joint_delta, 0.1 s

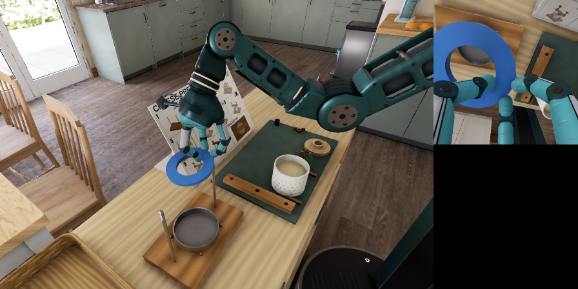R joints 7 42 82 29 -98 139, 610 -15 252, -4 -2 -100, -70 -71 4, 22, tips 0 -24 152, 15 8 150, -15 9 150. Torso joints 743. Base. Camera 542 436 626, 7 -79 -61, -100 -7 -3

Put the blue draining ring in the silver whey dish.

R468483456483567497485t500518491i495487495m504487496 B500500500
